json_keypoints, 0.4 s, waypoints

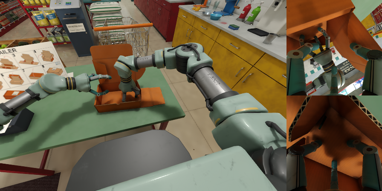R 533 -36 17, 0 1 -100, 3 100 1, 74, tips 0 -45 147, 39 23 146, -39 23 147. L 575 76 138, 29 -86 -41, 95 32 0, 90, tips 0 54 147, 46 -26 146, -45 -26 146. Base. Camera 97 -19 549, 62 -16 -77, -25 -97 0
{"right": {"points": [532.2, -37.2, 137.4, 531.0, -82.9, 17.0, 534.0, 10.8, 17.9], "thumb": [0.0, -44.5, 146.5], "index": [38.5, 23.0, 146.5], "middle": [-39.0, 22.9, 146.6]}, "left": {"points": [539.6, 179.4, 186.4, 626.8, 93.3, 137.5, 522.9, 57.9, 137.7], "thumb": [0.0, 54.1, 146.7], "index": [45.6, -26.2, 146.4], "middle": [-45.0, -26.1, 146.2]}, "base": [0.0, 0.0, 0.000]}

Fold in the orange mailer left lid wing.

{"right": {"points": [531.6, -37.5, 126.6, 530.4, -86.5, 6.8, 533.3, 10.5, 6.4], "thumb": [0.0, -44.5, 146.7], "index": [41.6, 23.9, 148.4], "middle": [-41.0, 24.7, 147.9]}, "left": {"points": [517.8, 257.4, 193.3, 585.1, 154.5, 144.5, 474.7, 142.4, 144.3], "thumb": [0.0, 56.5, 147.8], "index": [45.8, -26.3, 146.4], "middle": [-45.2, -26.3, 146.2]}, "base": [0.1, 0.0, 0.000]}
